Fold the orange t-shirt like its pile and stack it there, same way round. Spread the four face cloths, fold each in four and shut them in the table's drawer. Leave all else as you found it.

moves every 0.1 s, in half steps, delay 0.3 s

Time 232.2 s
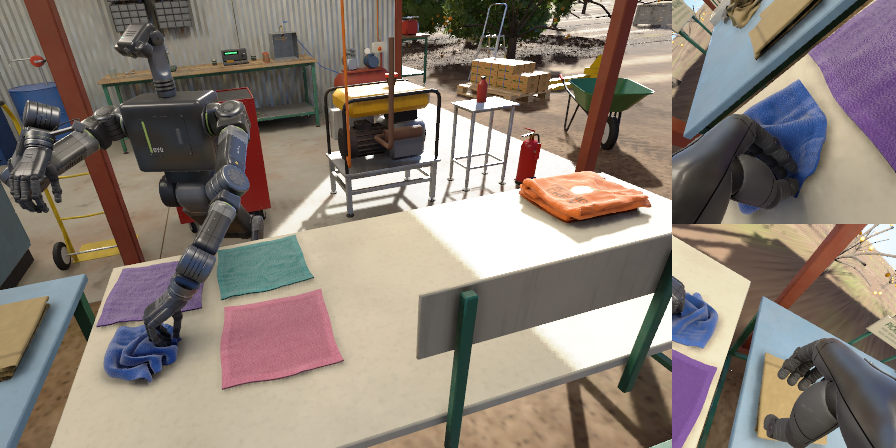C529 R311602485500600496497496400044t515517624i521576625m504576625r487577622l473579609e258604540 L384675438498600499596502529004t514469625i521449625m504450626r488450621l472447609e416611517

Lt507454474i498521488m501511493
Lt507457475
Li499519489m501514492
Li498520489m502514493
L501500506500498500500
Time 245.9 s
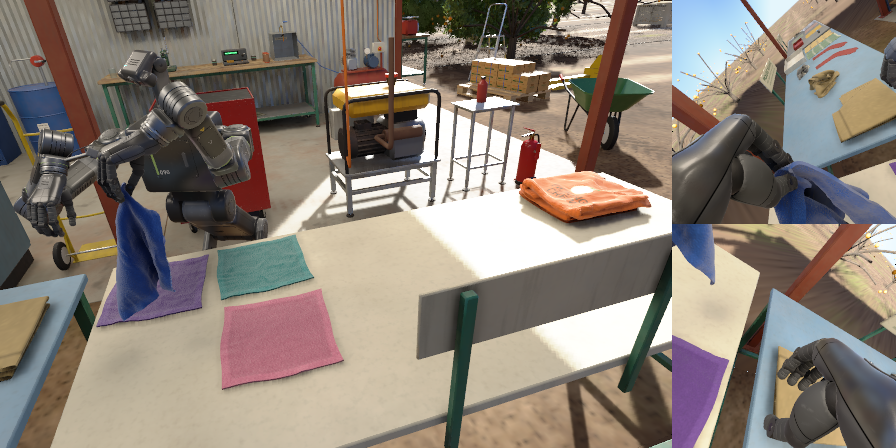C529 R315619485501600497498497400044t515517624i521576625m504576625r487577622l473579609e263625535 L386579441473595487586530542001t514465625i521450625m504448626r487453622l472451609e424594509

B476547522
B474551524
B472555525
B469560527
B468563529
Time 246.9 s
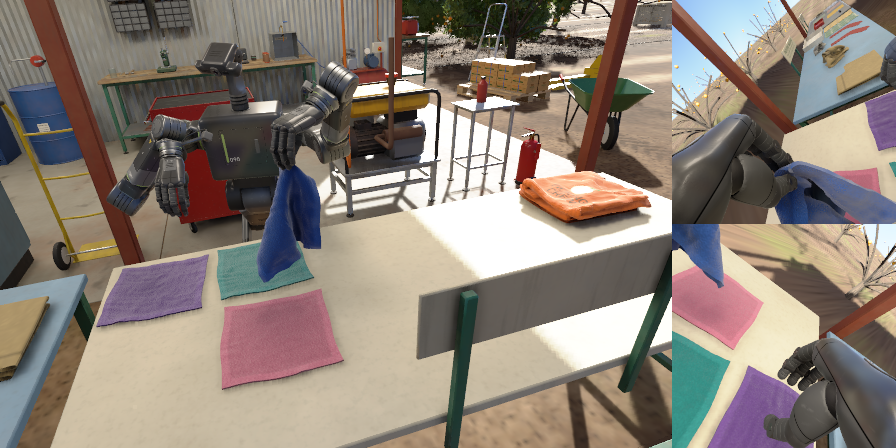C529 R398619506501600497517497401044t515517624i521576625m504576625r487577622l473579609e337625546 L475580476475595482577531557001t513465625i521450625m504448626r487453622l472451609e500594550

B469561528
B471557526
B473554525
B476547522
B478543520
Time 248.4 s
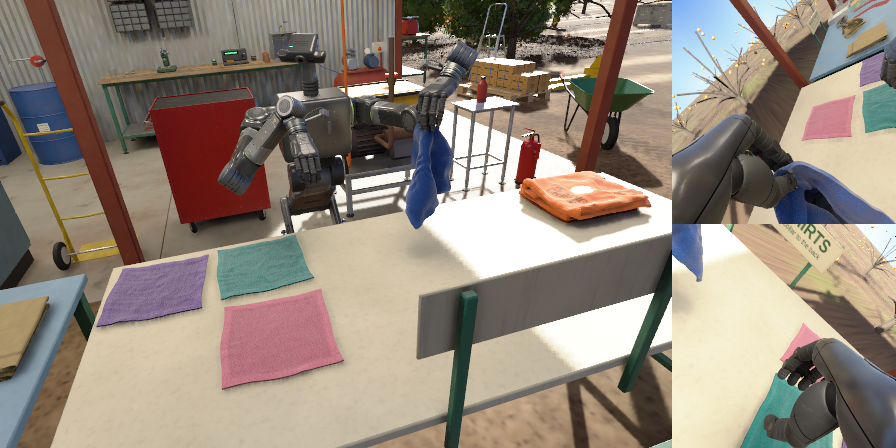C529 R475619542501600497535497406044t515517624i521576625m504576625r487577622l473579609e408625570 L556580526479595478565531570000t513465625i521450625m504448626r487453622l472451609e567594604

hold
R498498501 L497498502
R498498501499502494500t500495500i500506500m500506500r500506500l500506500 L492498502500496500500
R504498502498508480500t500491500i500509500m500509500r500509500l500507500e478508506 L485498502502488499500
R508498507496512470500e464510509 L478496501502480499500
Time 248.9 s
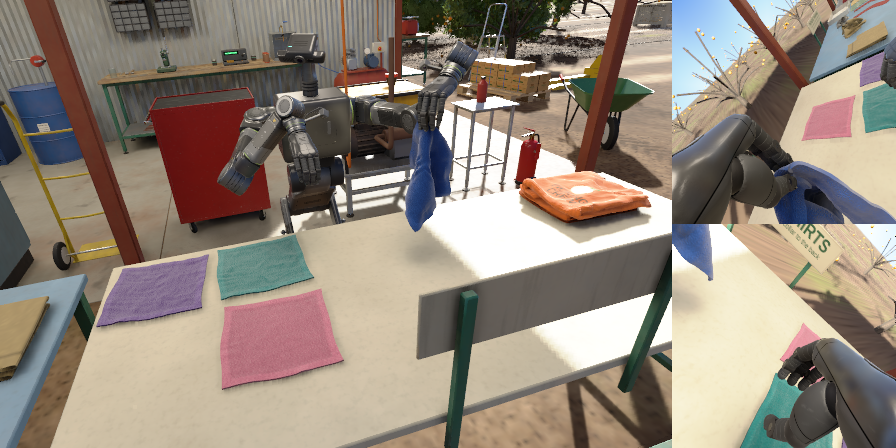C529 R475619542501600497535497406044t515517624i521576625m504576625r487577622l473579609e408625570 L556579527479595478565531570000t513465625i521450625m504448626r487453622l472451609e567594604

R509500508495514464500e457512513 L475496501502478499500
R510500510494514462500i500502500l500501500e463520517 L475496501502478499500
R512500509495514464500r500501500l500501500e473530518 L476498502502478499500
R514500508495514464500l500501500 L476496502502478499500
R514500508493514465500l500501500 L478498501502478499500
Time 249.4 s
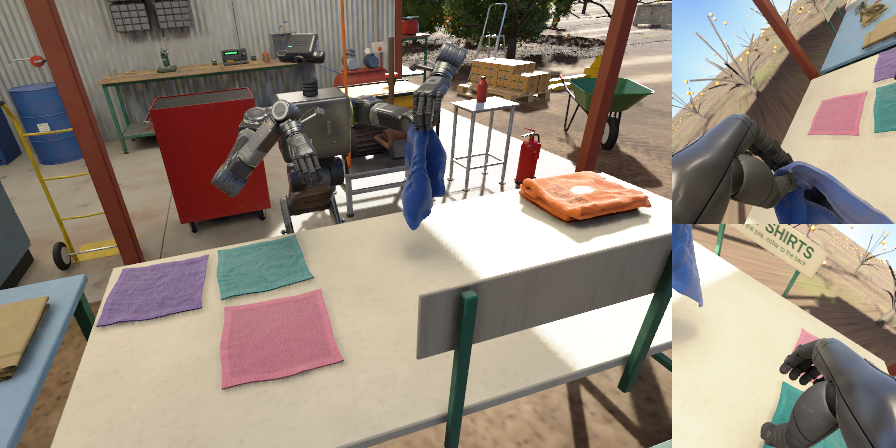C529 R477619543521597493526488404062t515508624i521585625m504585625r487585622l473585609e403627571 L553579526482596476555529578000t513465625i521450625m504448626r487453622l472451609e567598604

R511500507493514465500l500502500 L478498501502478499500
R512502509495514464500 L476496502502476499500
R514502508495514464500 L476496502502476499500
R514502508495514464500 L478496501502478499500
R514502508495514464500 L478498501502478499500
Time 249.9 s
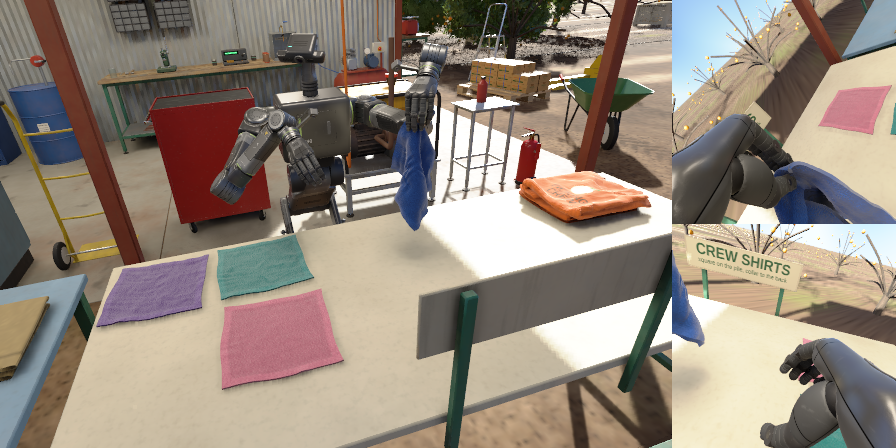C529 R482619544551584484507477403063t515508624i521586625m504585625r487586622l472588609e398639578 L547579526488596475538528588000t512465625i521450625m504448626r487453622l472451609e564602603

R515502510495514464500e517562541 L478498501502478499500e500496500
R517502509493514465500e522564543 L476498502502478499500e504492502
R517502509493514465500e521558544 L479496503502478499500e499490498
R517504509493514465500 L478496501502478499500e493490495
R515504510495514464500 L475496501502476499500e496484498
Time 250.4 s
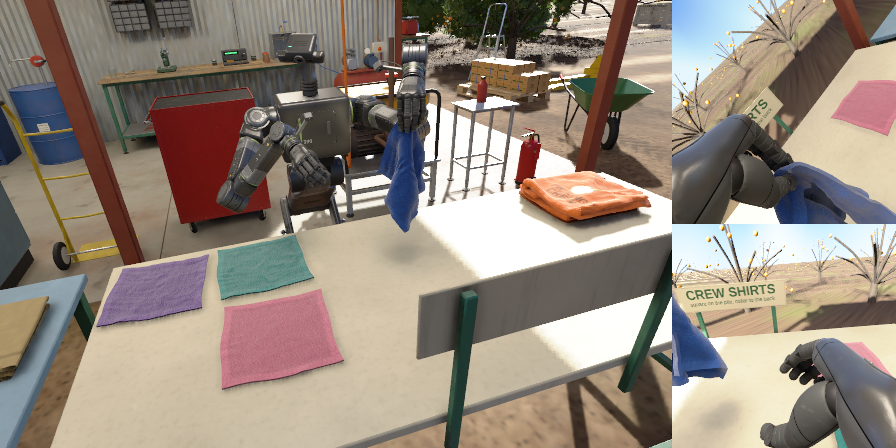C529 R487619546572564474487475404063t515508624i521586625m504585625r487586622l472588609e401653587 L541579526494597475520526594000t512465625i521450625m504448626r487453622l472451609e563602602

R511502507496512470500 L479496500502480499500e501484502
hold
R504498502499502494500
R501500502
hold
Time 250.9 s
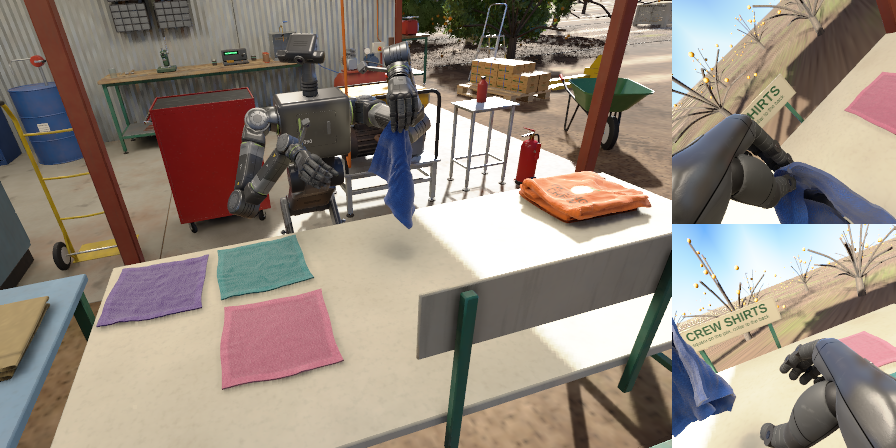C529 R490619547583543464472477407063t515508624i521586625m504585625r487586622l472588609e404663595 L537579525499597476505524597000t512465624i521450625m504448626r487453622l472451609e563600602

hold
hold
hold
hold
L499498503
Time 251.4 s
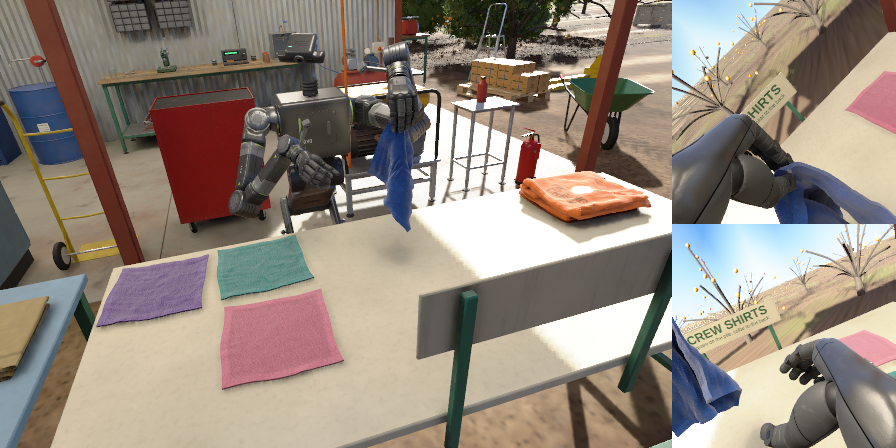C529 R490619547583542464471477407063t515508624i521586625m504585625r487586622l472588609e405664597 L537579525499597476504524597000t512465624i521450625m504448626r487453622l472451609e563599602

hold
hold
hold
hold
hold
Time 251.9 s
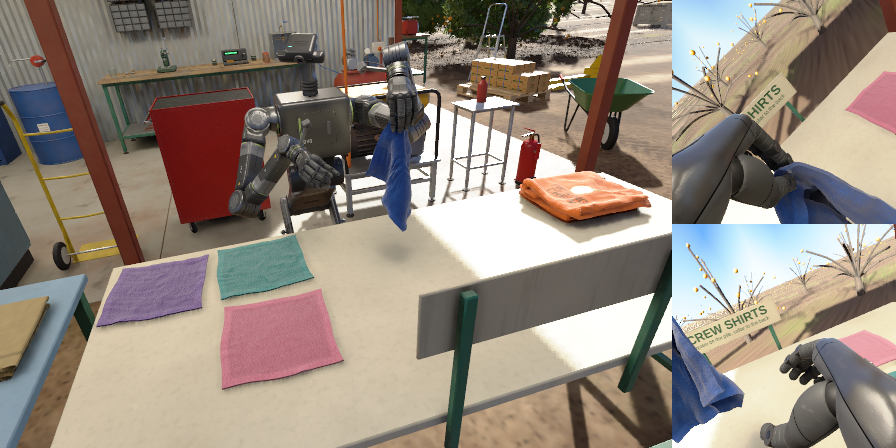C529 R490619547583542464471477407063t515508624i521586625m504585625r487586622l472588609e405664597 L537579525499597476505524597000t512465624i521450625m504448626r487453622l472451609e563600602

hold
hold
hold
hold
hold
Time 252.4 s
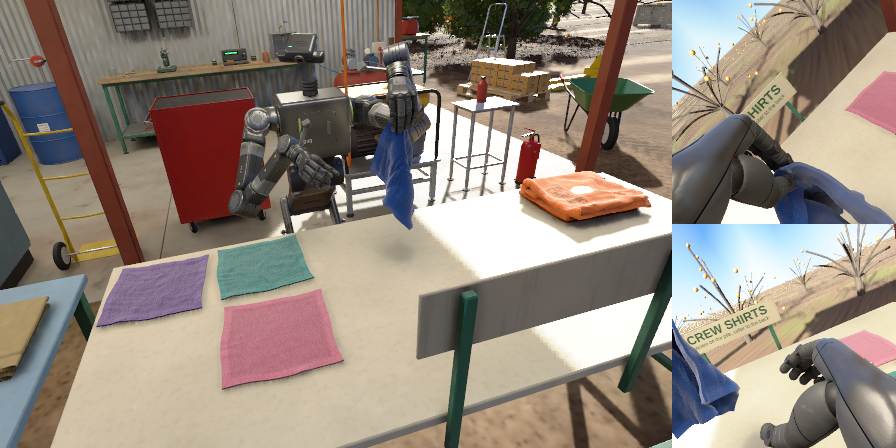C529 R490619547583542464471477407063t515508624i521586625m504585625r487586622l472588609e405664597 L537579525499597476505524597000t512465624i521450625m504448626r487453622l472451609e563600602

hold
hold
hold
hold
hold
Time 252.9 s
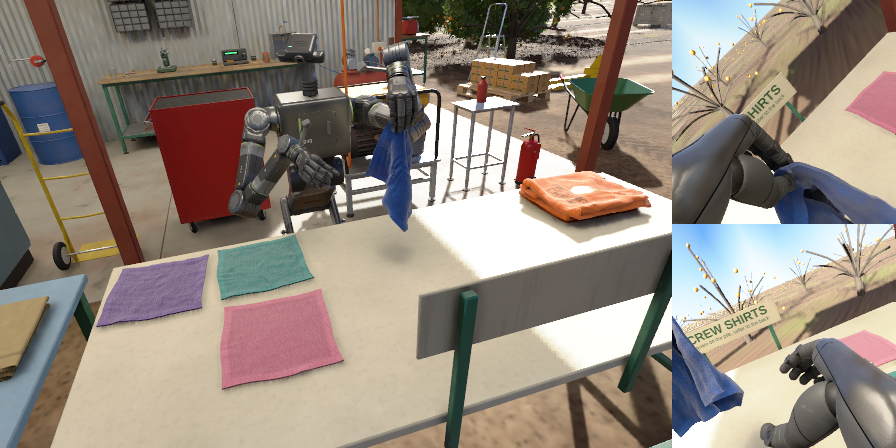C529 R490619547583542464471477407063t515508624i521586625m504585625r487586622l472588609e405664597 L537579525499597476505524597000t512465624i521450625m504448626r487453622l472451609e563600602

hold
hold
hold
hold
hold
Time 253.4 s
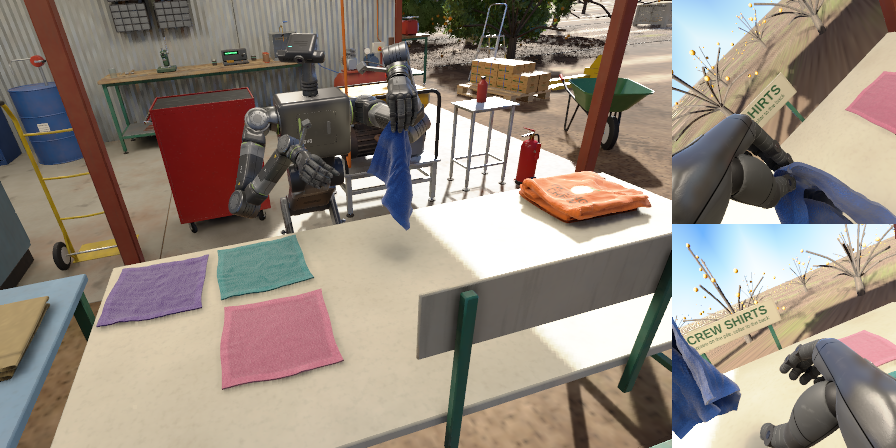C529 R490619547583542464471477407063t515508624i521586625m504585625r487586622l472588609e405664597 L537579525499597476505524597000t512465624i521450625m504448626r487453622l472451609e563600602

hold
hold
hold
hold
hold
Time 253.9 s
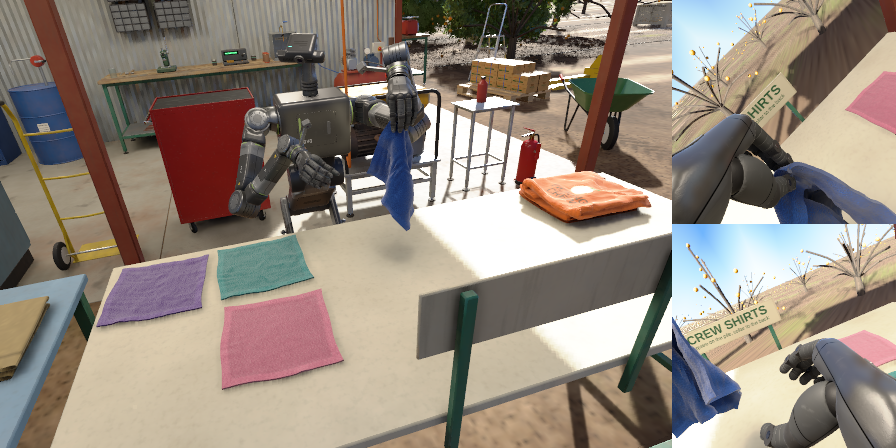C529 R490619547583542464471477407063t515508624i521586625m504585625r487586622l472588609e405664597 L537579525499597476505524597000t512465624i521450625m504448626r487453622l472451609e563600602

hold
hold
hold
hold
hold
